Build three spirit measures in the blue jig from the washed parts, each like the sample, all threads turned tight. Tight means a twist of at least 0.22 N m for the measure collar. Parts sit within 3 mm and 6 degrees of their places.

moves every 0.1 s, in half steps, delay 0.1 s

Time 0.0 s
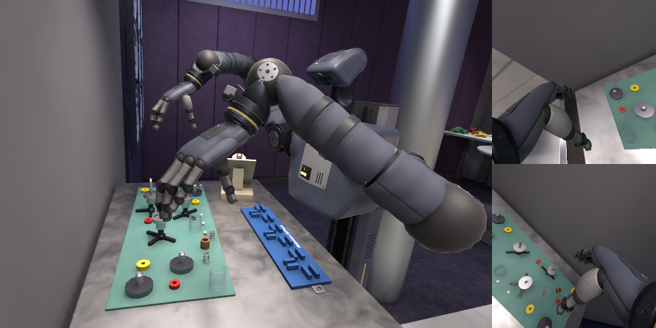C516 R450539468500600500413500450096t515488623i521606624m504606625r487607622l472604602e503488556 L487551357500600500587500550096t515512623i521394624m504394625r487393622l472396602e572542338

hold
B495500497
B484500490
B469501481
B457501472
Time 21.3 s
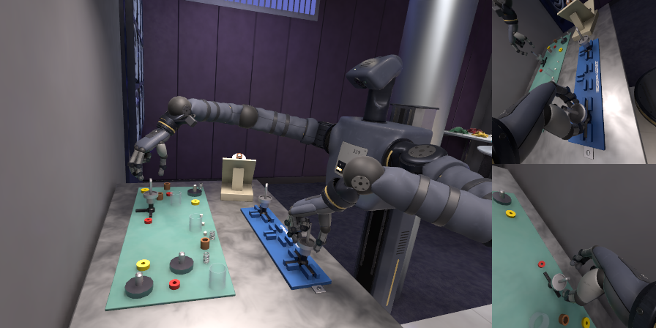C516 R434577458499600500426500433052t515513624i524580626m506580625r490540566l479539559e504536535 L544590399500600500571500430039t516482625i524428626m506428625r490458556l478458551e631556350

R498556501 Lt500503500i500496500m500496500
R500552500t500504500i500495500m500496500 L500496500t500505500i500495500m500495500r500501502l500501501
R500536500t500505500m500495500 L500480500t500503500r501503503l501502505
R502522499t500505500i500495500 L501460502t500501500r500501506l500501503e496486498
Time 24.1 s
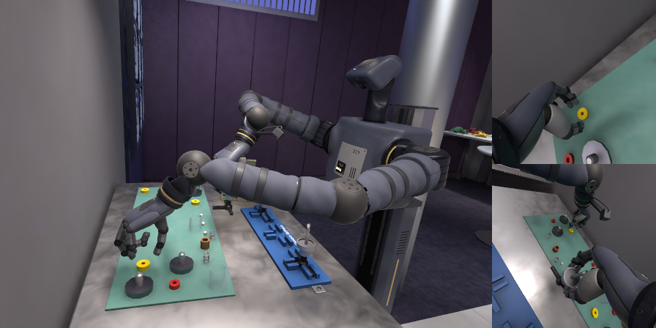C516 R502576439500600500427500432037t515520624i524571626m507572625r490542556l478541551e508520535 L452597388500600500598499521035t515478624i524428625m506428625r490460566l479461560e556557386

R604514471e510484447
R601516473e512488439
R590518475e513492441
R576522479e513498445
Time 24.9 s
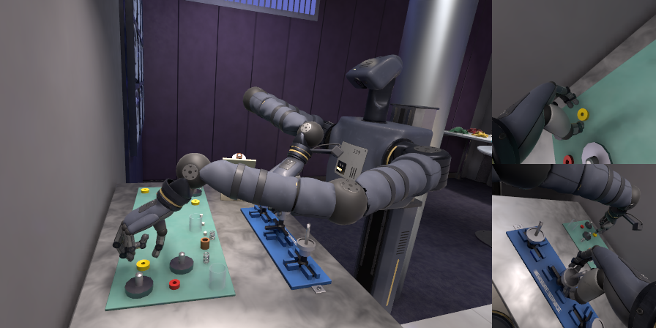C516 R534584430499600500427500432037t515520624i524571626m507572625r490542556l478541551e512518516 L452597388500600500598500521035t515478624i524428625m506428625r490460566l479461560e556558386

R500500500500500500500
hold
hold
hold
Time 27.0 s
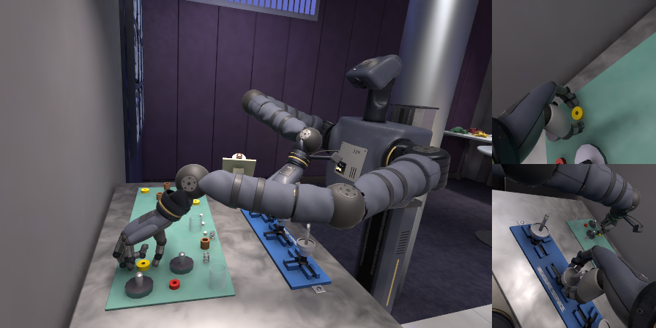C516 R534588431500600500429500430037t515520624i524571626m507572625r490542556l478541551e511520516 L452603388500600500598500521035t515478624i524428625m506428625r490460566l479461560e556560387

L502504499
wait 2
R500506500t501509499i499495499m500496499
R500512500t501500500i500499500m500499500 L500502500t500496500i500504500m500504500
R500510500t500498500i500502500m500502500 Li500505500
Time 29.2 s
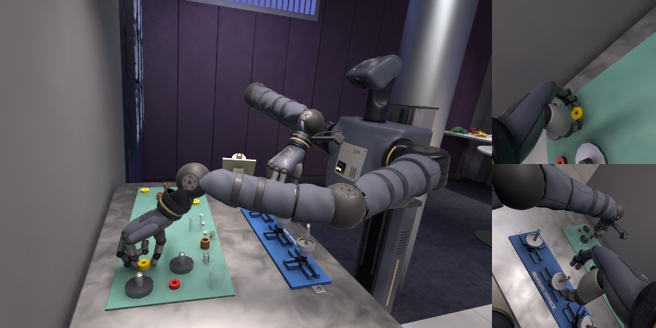C516 R533574431500600500429500430049t515515625i524579626m507579626r490540566l479539560e513514519 L452601388500600500598500521022t515473624i524436626m506436625r490459559l479460553e556560386

R447494532500504500500t500505500i500494500m500494500 L549454507500512500500t501497500m500501500l500500501
R427506542500506500500t500505500 L571452508500516500500t500498500i499502500r500500502l500500502e559492431
R414510548500506500500t500504499i500496499m500497499l500500499 L585454509500520500500r500500502l500501503
R411512550500508500500t500502500i500499500m500499500l500499500 L593456511502524499500r500501503
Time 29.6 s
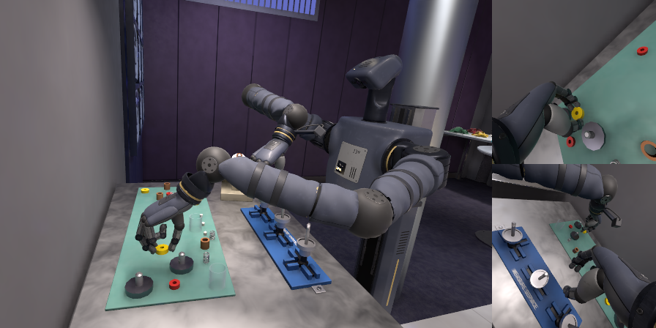C516 R517573440500600500426500433035t515521624i523571626m507572625r490540566l479539560e509516534 L467590390499600499600501509023t515474625i524436626m506436625r490459561l478460555e568558372

R411514550500508500500l500499500e491520566 L594458512502524499500t500498499i500501499m500500499l501501502
R411516550501506502500i500501500l500500501e497516563 L596462511501524497500r500500502
R411516550499506503500l500501500 L598466510501524497500l500500501
R411516550498508501500 L599468512502526499500t501497500r500500501l500500501
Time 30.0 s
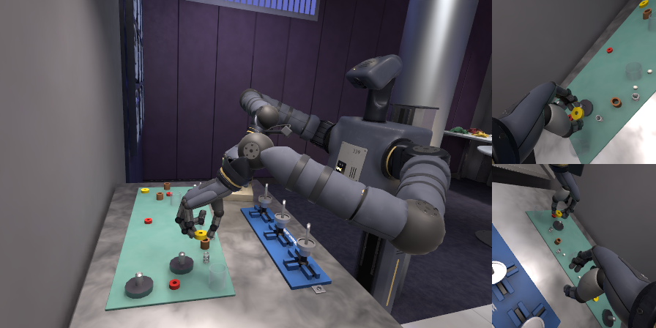C516 R500576450500600500423500436035t515522625i524571626m507572626r490540566l479539560e508520545 L486583392499600499600501493023t515474624i524436625m506435625r490459563l479461557e579558363

R409518551500508500500 L599468512502526499500t501493499i499504499m500503500r500500499l500499500
R411518550500506500500 L599470512501524497500t501491499i499505499r500500497l501499498e570484469
R411518550500506500500 L599472512501524497500t501492498m500504499
R411518550501508502500e503518531 L599472512502526499500t500495499i500504499m500503499r500500497l500500498
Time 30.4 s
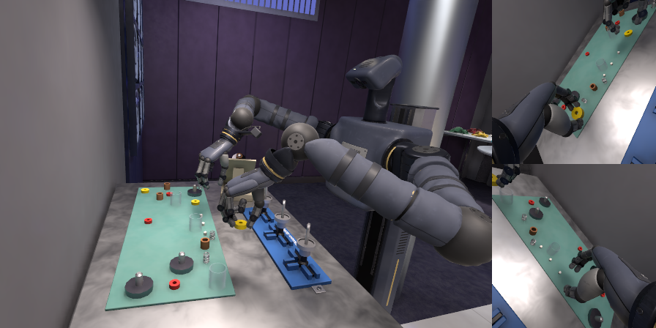C516 R477580463500600500419500441035t515522625i524571625m507572626r490540566l479539560e508528558 L510575395499600499596501473022t515473624i524436625m507436625r490459561l479460556e600556353

R413520549501508502500e502516522 L601476511502526499500t500496499i500503499m500502499r500499498l500500498
R413520549500506500500e502520522 L601480511501526497500t500497499i500502499r500499499l500500499
R411520550500506500500e501520516 L599484512501524497500t500498500m500501500r500500501
R411520550498508501500e499520510 L587492512501522497500r500500502l500500502
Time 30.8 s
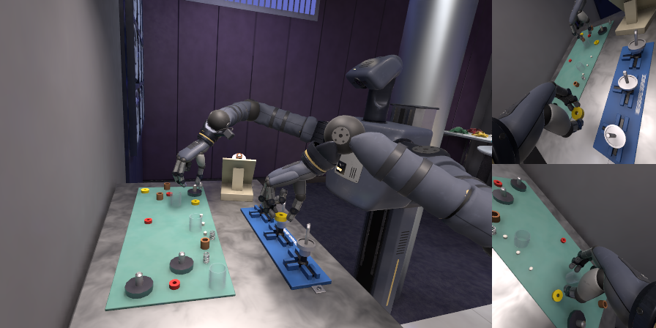C516 R457585474501600501416501445035t515522625i524571625m507572626r490540566l479539560e508532562 L532571397499600499589500455022t515474624i524436625m507436625r490459560l479460554e618553349

R411520550499508503500e498520504 L573498509502520499500r500501503
R411522550501506502500e495520496 L548506506502514499500i500501500l501501502
R413522549500506500500 L525514503t501498499m500500499l501501502
R412526547500506500500 L510510501r500500501
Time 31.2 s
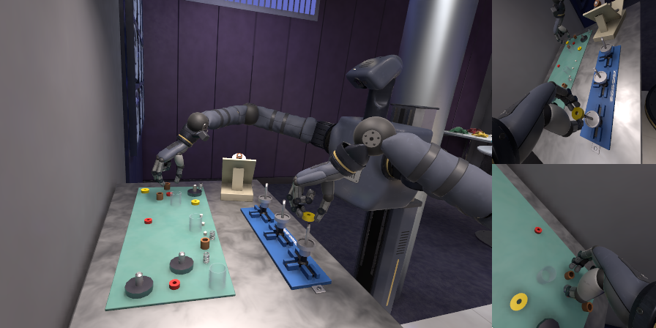C516 R438590485501600500414501449035t515522625i524571625m507572626r490540566l479539560e507537561 L544572399499600500584500446023t515474625i524436625m507436625r490460563l479461557e629551349

R414526548501506502500 Lr500500501
R423522543499506503500 Lt500497500i499502500m500501500r500500501
R437520534499506503500 Lt500493499i499504499m500503500r500500499l500499499
R456518524 Lt501491498i499505499r500500497l500500498
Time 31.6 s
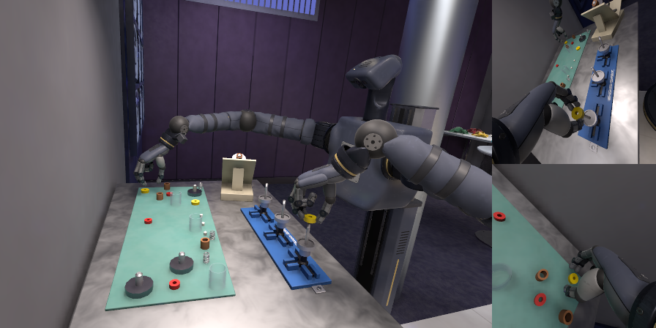C516 R422594494500600500412500453035t515522625i524571625m507572626r490540566l479539560e506541557 L544572398500600500584500446023t515474624i524436625m507436625r490460564l479461557e629551349

R476514515 Lt501493498i499504499l500500498
R490506506500502500500 L500500500500502500500t501495499i500503499r500499498l500499498
Lt500497499m499502499
Lt500497500i500502500
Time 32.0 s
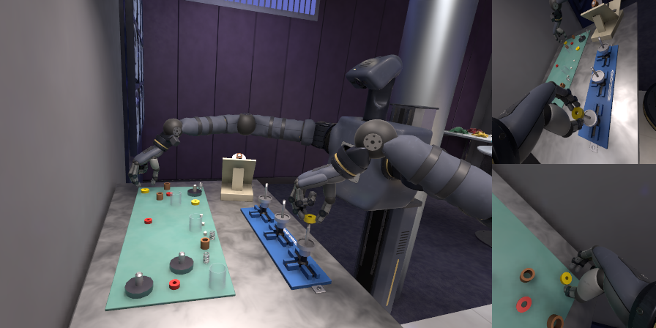C516 R417597496500600500411500454035t515522625i524571625m507572626r490540566l479539560e504545552 L544572398500600500584500446022t515473624i524436625m506436625r490459560l478460555e629551349

Lt500497500m500501500r500500501l501500501
Lt500497500r500500502l501501502
hold
L500504500t500498499r500501502l500501502
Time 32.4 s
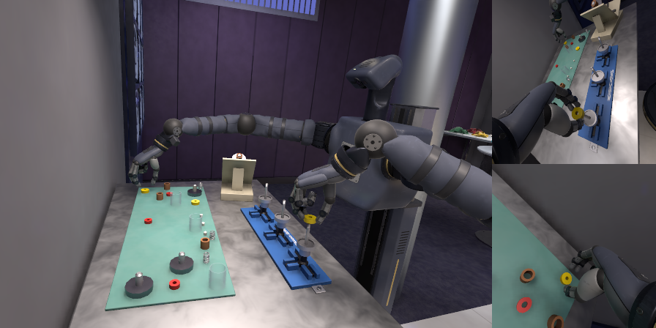C516 R417597496500600500411500454035t515522625i524571625m507572626r490540566l479539560e504545552 L544572398500600500584500446023t515474625i524436626m506436626r490459562l479460556e629551349

L500510500
L500514500m500501499r500500502
L500514500t500498500l500500501
L500510500
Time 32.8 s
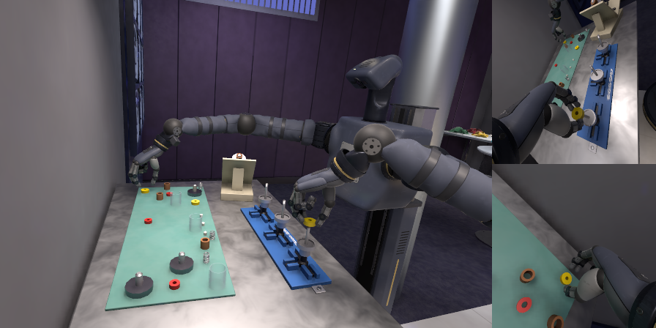C516 R417597496500600500411500454035t515522625i524571625m507572626r490540566l479539560e504545552 L544575398500600500584500446023t515474624i524436626m506436625r491459564l479461558e630552349

hold
Li500501499
hold
hold
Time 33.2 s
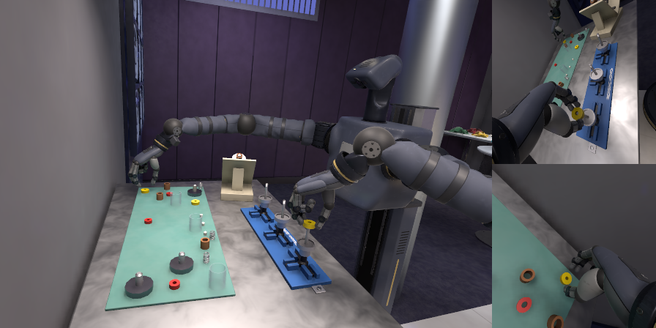C516 R417597496500600500411500454035t515522625i524571625m507572626r490540566l479539560e504545552 L544576398500600500584500446023t515474625i524436625m506436625r491459564l479461558e630552349

R497514499 L500514500
R496528500499500503500 L500528500
R497530499 L500536500
R500524500500500500500t500505500i500496500m500495500 L500540500m500500501
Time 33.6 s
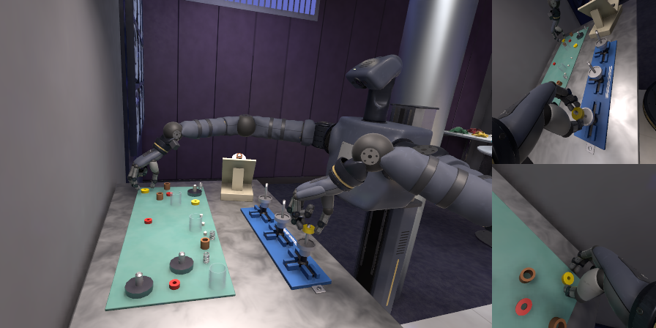C516 R416602496499600500411499454035t515522625i524571625m507572626r490540566l479539560e504547552 L544581398500600500584500446023t515474625i524436625m506436625r491459564l479461558e632553350

R500514500i500495500 L500532500t500499500i500501500m500500501
Rt500505500i500495500m500495500 L500522500t500501500i500499500m500499500
Rt500505499i500499500m500498499 L500512500t500502500i500498500m500498499
Rt501511497i500496499m500496498r500501498l500500498 Lt500504500i500496500m500496499
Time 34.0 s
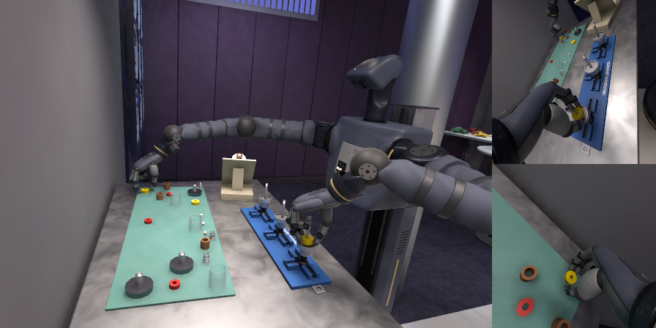C516 R417603496499600500411499454027t515524625i524566625m507566626r490540566l479539560e504548552 L544586398500600500584500446025t515475625i524436625m507435625r491459564l479461558e633553350

Rt501516496i499494499m499494498r500500497l501500497 Li500496500m500496500
R500504500t501516496i499493498m499493498r500500497 L500496500t500502500i500496500m500496500
Ri499493498r500500497l501501497 L500480500t500499500r500500501l500500501
R500502500t502512497r500500497 L498462501
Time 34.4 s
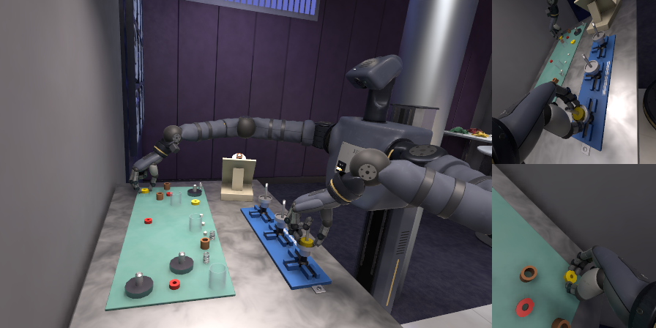C516 R417603496499600500411499454020t515530624i523565625m506564624r490540562l479540556e504548552 L544584398500600500584500446033t515478625i524431625m507430625r491459565l479461558e633553350

R503490498t501510498i499495499m500496499r500500497l500500498 L498446501
R509476495500498500500t501508498i499496499m501497499r500500497l500500498e501480506 L497438499r500501501
R528468485500494500500t501502500i500499500m501500500l500500498e505472520 L486454499i499500500
R552468473500490500500t500501500r500501499l500501498e507472531 L468478501500502500500t500496499i499503500m500503500
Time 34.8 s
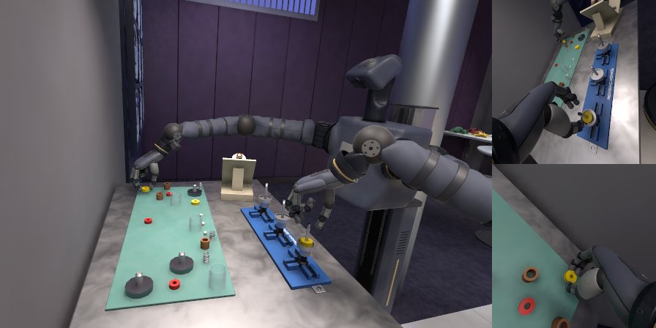C516 R418600495499600500412499453021t515529624i523566625m506564625r490540559l479540554e504546553 L543574398500600500584500446032t515477625i524430625m507430625r491460566l478461559e630552349

R570472462500486500500t500501500l500500501 L441500499500504500500t500494499i499502500m500501500
R580472455500484500500t500501500i500499500m499500500r500501502 L418516496500506500500t500497500i500503500m500502500
R586474452500484500500r500500503l500499503 L405528498500506500500t500497500i500501500
R589472450499484498500t500501500r500500503 L400534498500506500500t501494498i500503499m500503499r500500498l501500498e412518517
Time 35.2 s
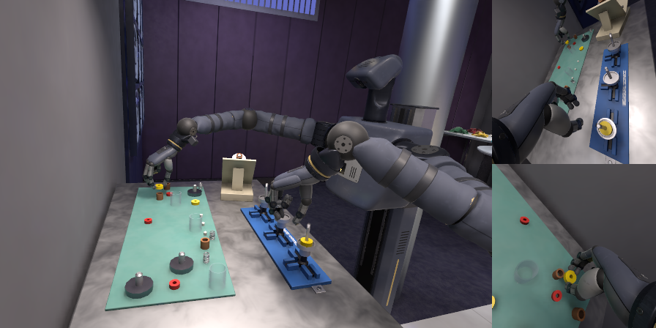C516 R434593486499600500417499444023t515528624i524566626m506565625r490541560l478540554e507540560 L529575398500600500582500443025t515473624i523433625m507432625r491460566l478461559e616555350

R591472449501482497500m501500500r500500503l501499502 L400538498498506501500t500501500i501500500m500501500r499500500l500500501e417516521
R589474450501482497500l501500502e505476504 L399538496498506501500i500499500l500500501e418518527
R589476450499482498500e504476500 L399542496499506503500i500499501e421518532
R589478450500482500500r500500501l500500501 L402544497499506503500
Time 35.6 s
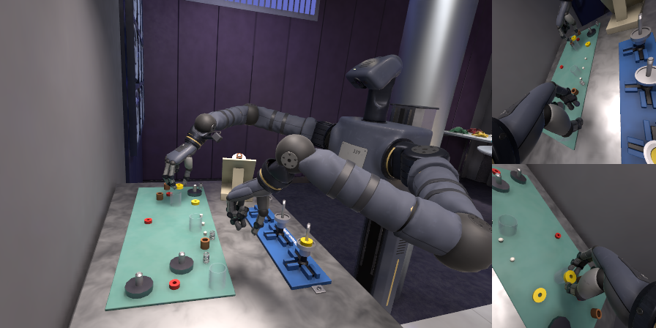C516 R454588475499600500425499434023t515527625i524566626m507565625r491541563l479539557e508536564 L506583397501600500579500439024t515472624i524433625m507433625r490460566l478461560e596559355

R589478450502482499500t501500499 L415542498498506501500
R591476449501482497500 L429538499
R591478449499482498500 L451532497499502503500
R591478449500482500500t500504500i499498499m500499500e497480476 L475524497
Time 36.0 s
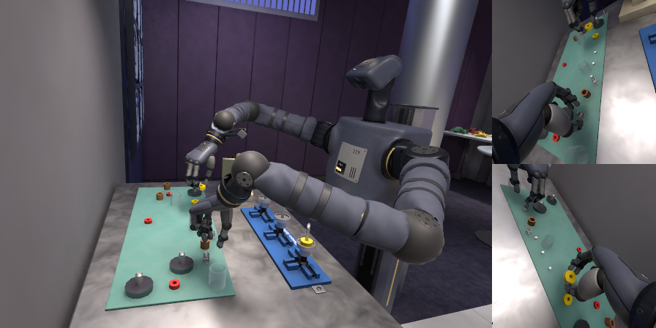C516 R474583464499600500435500424023t515527624i524566626m507565625r491541564l479539558e508532562 L488592397501600500577499436025t515473624i524433626m507433625r490460566l478461560e581563363

R591478449500482500500t500508499i499496499m499497499r499500499l500500499e497474469 L489512497
R591480449499484498500t501512497i499494498m499495498r499500497l500500498e497478464
R589480450499484498500t501510498i500495499m500496499e497480457
R589480450500482500500t501506499i500496499m500498500r500500497l501501498e498478454
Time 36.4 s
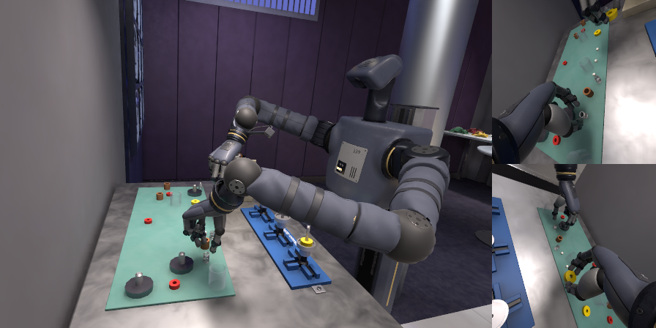C516 R497578451499600500447499415020t515530624i524566625m506563624r490541562l478539556e508526553 L486594397500600500576500436025t515473624i524433626m507433625r490460566l478461560e578564365

R592482451500482500500t501503499i500497499m500499500r500501497l501501498e498478452
R592482451500482500500t500502500e500480446
R589484450502482499500i499498500m500499500r500501499l500500499e502480442
R587486451501482497500m501500500r500500501e505482439
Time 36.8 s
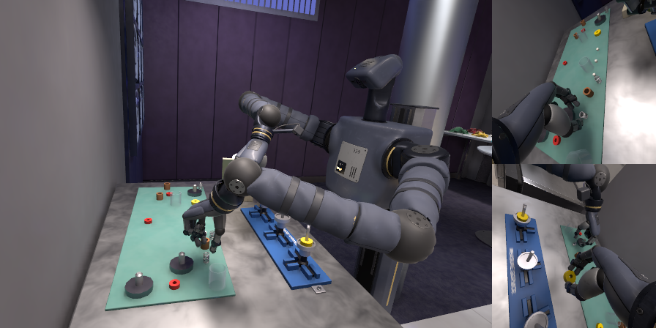C516 R517574440499600500459500409021t515528624i524565625m506563625r490542559l479540554e508521541 L486594397500600500577500436025t515473624i524433626m507433625r490460566l478461560e578564365

R580490455499484498500t501502499m500501500r500500502l500500501e506484445
R569494463500488500500r500499502l500500502
R545500474500492500500t500501500i500499500r500499502
R526504484499494498500t500501500r500499502l501499502
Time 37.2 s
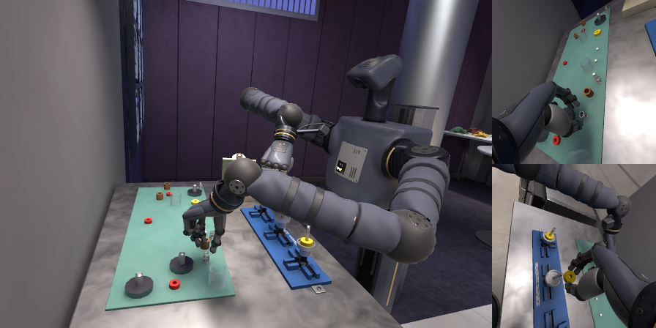C516 R531572432499600501468500405022t515528624i523566626m506564625r490541561l478540555e509518531 L486594397500600500577500436025t515473624i524433626m507433625r490460566l478461560e578564365

R512504493r500500502
Ri500499499
Rr500500501l500500501
hold
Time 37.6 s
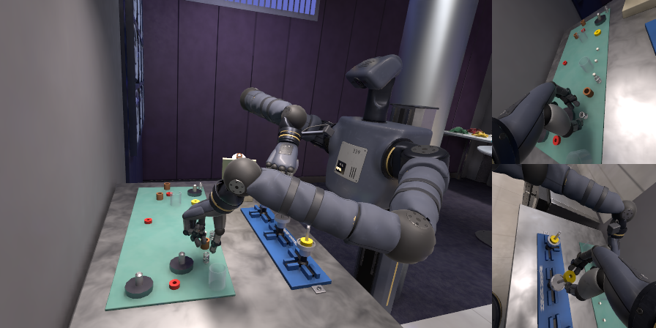C516 R534573431500600500470500405023t515528624i524566625m506564625r490541563l479539557e509518528 L486594397500600500577500436025t515473624i524433626m507433625r490460566l478461560e578564365

Rr500500501
Rt500502500i500498500m500499500
Rt500503500i500497500r500500499l500500499
hold
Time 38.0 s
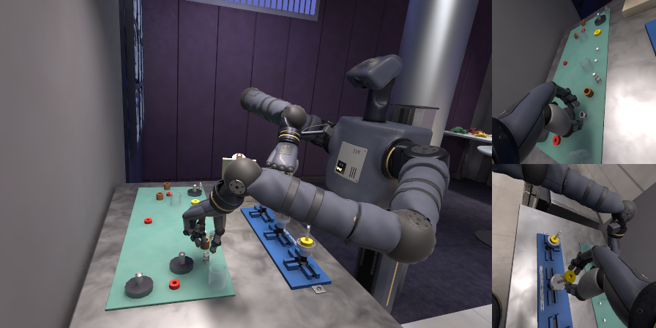C516 R534573431500600500470500405022t515528625i524566625m506564625r490540564l478539558e509518528 L486594397500600500577500436025t515473624i524433626m507433625r490460566l478461560e578564365

hold
Rt501503499m500499500
R501500502t501502499
R500504504i499498500
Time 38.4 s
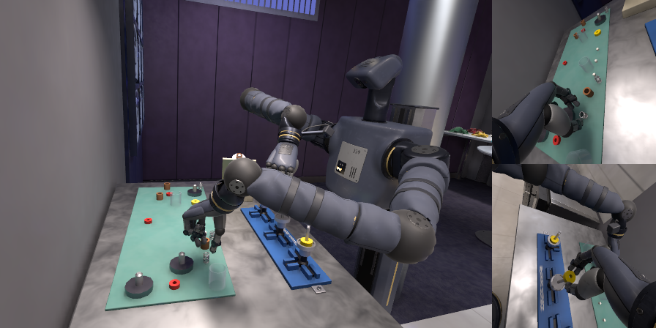C516 R534573431500600500470500405022t515528625i524565626m506564625r490540563l478539557e509518529 L486594397500600500577500436025t515473624i524433626m507433625r490460566l478461560e578564365

R501508506r500500501l501500501
R500512504
R501512502i500499499
Rr500500501
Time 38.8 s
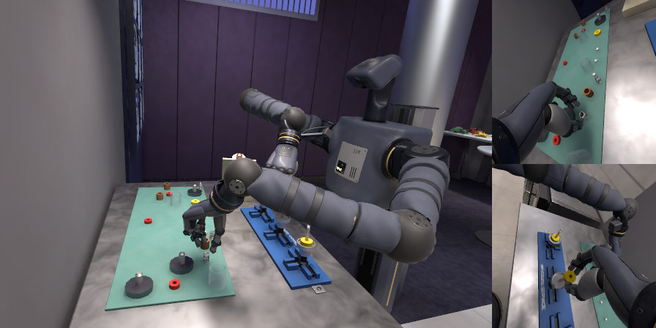C516 R534575432500600500470500405022t515528624i523566626m506564625r490540564l479539558e509519529 L486594397500600500577500436025t515473624i524433626m507433625r490460566l478461560e578564365

Rl500500501
R500500500m500501500
hold
R500502500
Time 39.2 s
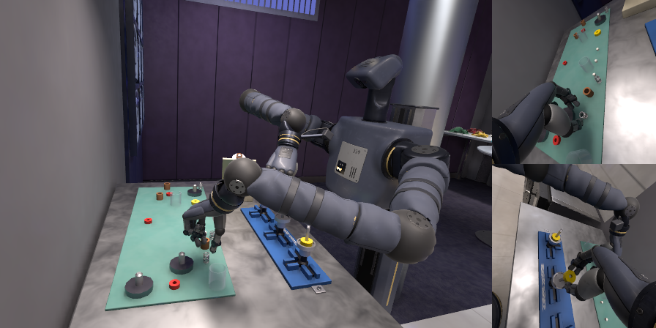C516 R534576432500600500470500405022t515528624i524566625m506564625r490540564l479539558e509520529 L486594397500600500577500436025t515473624i524433626m507433625r490460566l478461560e578564365

R500512500t500501500m500499500
R500524500t500502500i500498500 L500502500
R500536500 L500516500
R500542500t500502500 L500532500t500496500i500505499m500503500
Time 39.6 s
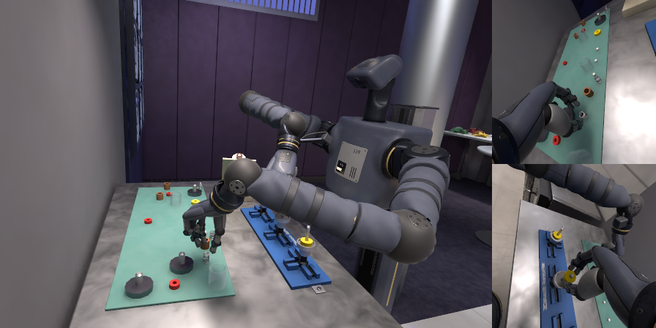C516 R534579431500600500470500405022t515528624i524566626m506564625r490540565l479539558e508521529 L486595397500600500577500436025t515473624i524433626m507433625r490460566l478461560e578564365

R500534500t500501500i500499500 L500536500t500495500i500506499m500504500
R500522500t500499500i500501500m500501500e499504498 L500528500t500495500i500506500m500504500
R501510502t500498500i500503500m500503500e502496499 L501514502t500496500i500504500m500504500
Rt500496500i500504500m500504500 Lt500496500i500504500m500504500
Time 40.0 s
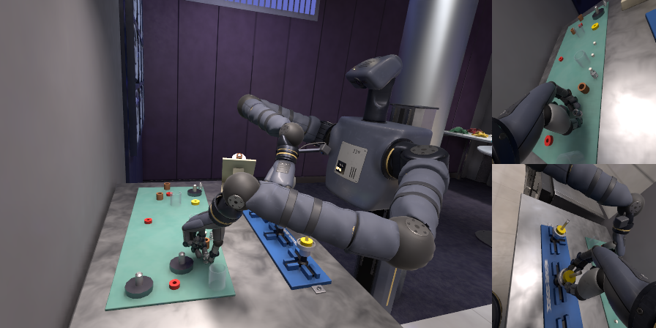C516 R534586431500600500470500405024t515527625i524567626m506565625r490540565l479539558e507524528 L486602397500600500577500436014t515468624i524440625m507438625r490460566l478461560e579567365

Rm500505500 L500498500t500496500i500505500m500504500
R500496500r500500501 Lt500496500m500504500
R500480500t500497500i500502500m500504500l500500501 Lt500501500i500499500m500504500
R500462500r500500501 L500500500t500499499i500501499m499500500
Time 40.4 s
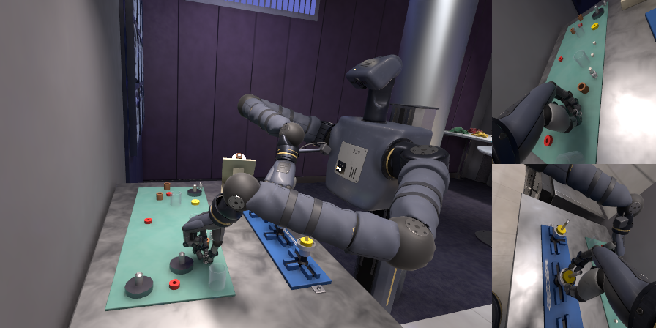C516 R534584431500600500470500405032t515523625i524570626m506570625r490540565l479539559e507523528 L486602397500600500577500436009t515466625i524442626m507442625r490460566l478461560e579567365

R500446500 Lt501494498i499504499m500501499r500500499l501500499
R499440503 L501498502t501491498i499505499m500501499r500500497l501500497
R487454510500496500500 L504486502t500494498i499504499
R470476521500488500500 L509472506t500495499r500500497l500500497
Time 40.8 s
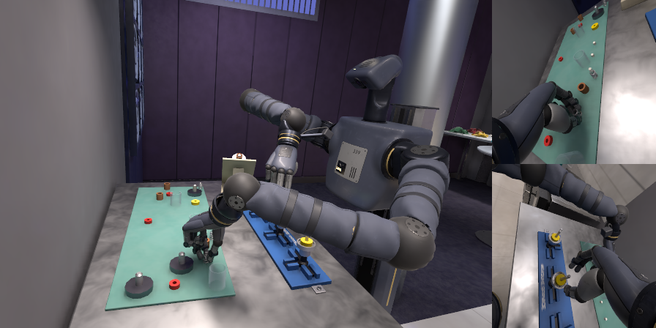C516 R533573432500600500471500404035t515522625i524572626m506572625r490540566l478539559e509519531 L486600397500600500577500436008t515465624i524443626m506441625r490460564l479461557e579567365

R449498536500480500500 L523462519r500500497
R432512549500474500500 L540456531m500502499r500499498l500499498
R420520556500470500500e489548577 L557452543t501494498r500499498e532480476
R416524559500466500500e495548571 L569450547t501493498i499504499r500499498l500499498
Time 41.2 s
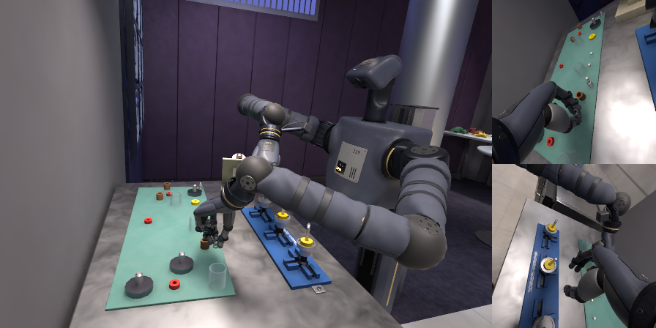C516 R521574441500600500486500401035t515522625i524572626m506572625r490540566l478539559e507525541 L493592402500600500577500436008t514465624i524443626m506442625r490460561l478460555e582565363

R416528559500466500500 L574450551t502492498m500503499r500499498
R415528560500466500500 L575454553r500499498l500499498
R415530560501466502500 L576456554i499505498
R416532559501466502500 L576456554t501493498r500499498
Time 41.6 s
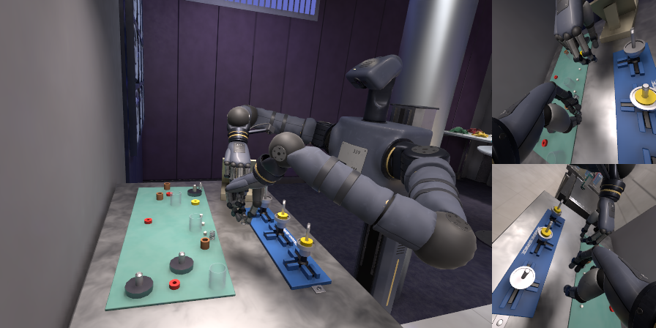C516 R502580454500600500512500401035t515522625i524572626m506572625r490540566l478539559e506536555 L509582413499600500577500436007t515465624i524443626m507442625r490459559l478459553e589561358

R416534559500466500500 L577458556
R416534559500468500500 L576462554
R418536557501468502500e496524493 L568470550
R419536555501468502500e494514483 L558480542
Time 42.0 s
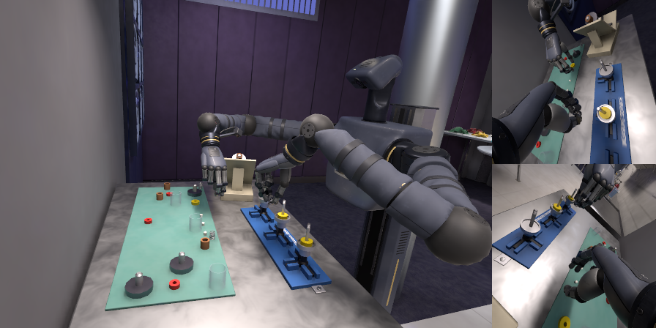C516 R481589469500600500539500408035t515522625i524572626m506572625r490540566l478539559e506548558 L528572427499600499577500436007t515465624i524443626m507442625r490458557l478459552e594556355

R429536548501470502500 L540490527e503488498
R441532541501476502500 L524500516
R458526528501484502500 L510502508
R477520516501490502500
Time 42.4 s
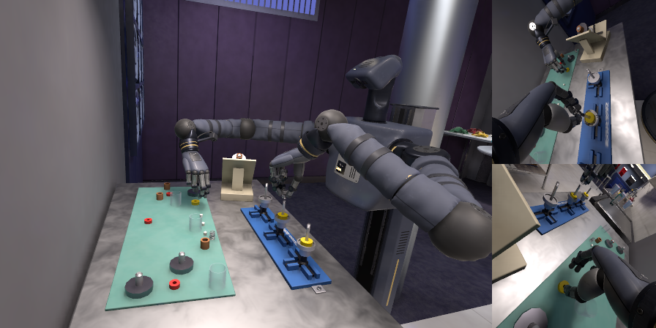C516 R468596478500600500555500417035t515522625i524572626m506572625r490540566l478539559e505551553 L534572431500600500577500436007t515465624i524443625m507442625r490458557l478459552e594554355

R490508506
hold
R500500500
hold
hold
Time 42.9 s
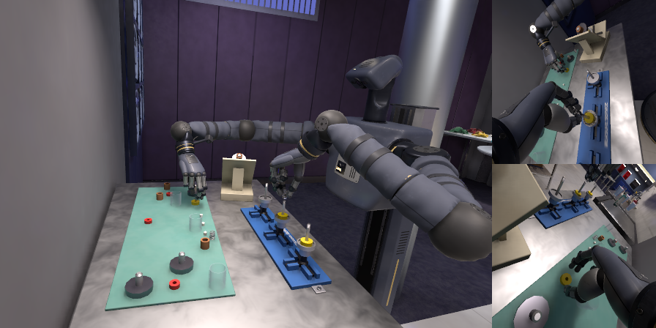C516 R466597479499600500557500418035t515522625i524572626m506572625r490540566l478539559e504551552 L534572431500600500577500436007t515465624i524443625m507442625r490458557l478459552e594554355

L500506500
L502512499
L502514499
L502512499
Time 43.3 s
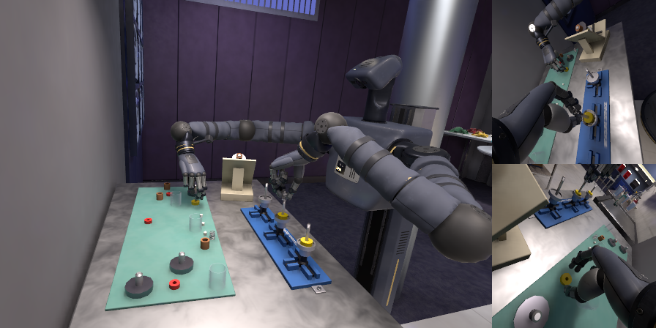C516 R466597479499600500557500418035t515522625i524572626m506572625r490540566l478539559e504551552 L534574431500600500577500436007t515465624i524443625m507442625r490458557l478459552e595555355

hold
hold
hold
R499514498 L500512500t501492498i499506498l501500499
R499526498 L500524500r500499499
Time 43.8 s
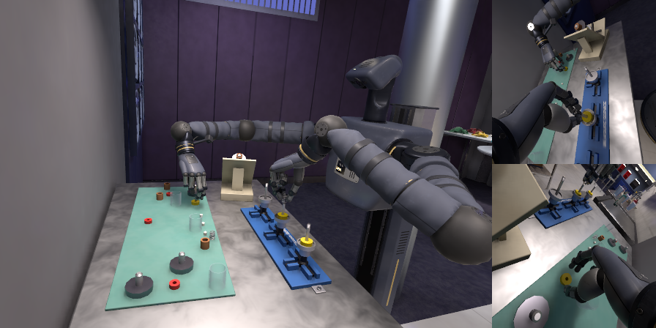C516 R466597479499600500557500418035t515522625i524572626m506572625r490540566l478539559e504552552 L534575431500600500577500436007t515465624i524443625m507442625r490458557l478459552e596556354

R499528498 L500532500
R499522498t500506500i500494500m500496500 L500536500t501494498i499504499
R500514500t500507500m500495500 L500528500t500498500i500501500m500501500
Rm500495500 L500518500t500501500i500499500m500499500r500501501
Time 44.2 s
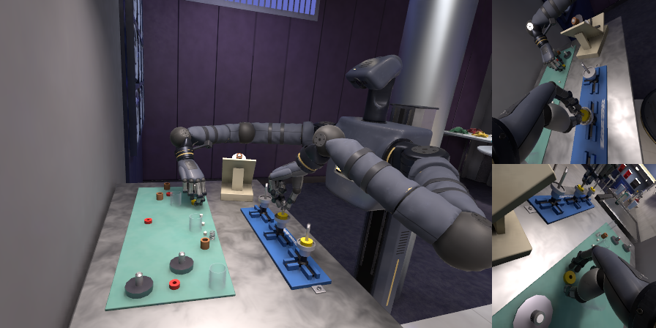C516 R466603478499600500557500418030t515524625i524569626m506570625r490540566l478539559e504554551 L534582431500600500577500436007t515465624i524443626m507442625r490457557l479459551e598560354

Rt501504499i499495499m500498499 L500510500t500502500i500498500m500498500
Rt500501500i499497499m500498500 Lt500503500i500497500m500496500
Lt500504500i500496500m500495500
Ri500497499 L498496501t500504500i500494500r500501504l500500503
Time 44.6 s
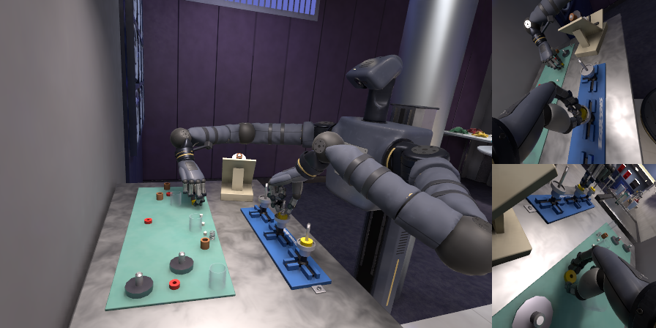C516 R466603478499600500557500418024t515528625i524567626m506566625r490540566l478539559e504554551 L534584431500600500577500436013t515468625i524441626m507439625r490458557l479459551e598560354

Ri500497499 L500482500l500501503
R501500502 L500464500l501503504
R501486502i500497500 L498452501i499499500r500500502l500502504
R506468499 L499446498r500500502l500501504
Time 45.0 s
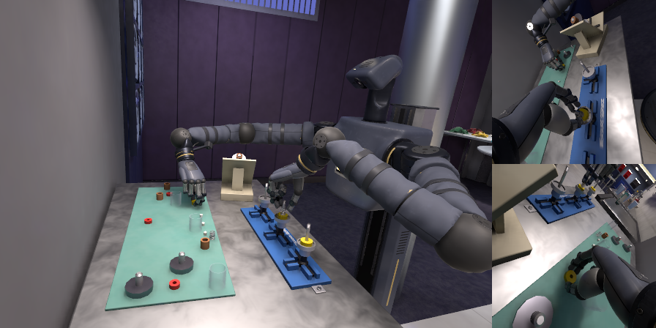C516 R466603478499600500557500418023t515528625i524566625m506566626r490540566l478539559e504554552 L534580431500600500577500436020t514471625i524435626m507436625r490459561l479460555e597559354

R528452492500504500500i499497500 L503452482500498500500r500500502
R551444487500510500500t501501499i499497499e507472538 L508462460500494500500r500500502
R571442482500514500500e509470546 L511466434500490500500r500500502l500500501
R583444479500516500500t501502499e511476545 L513468414500486500500r500500502
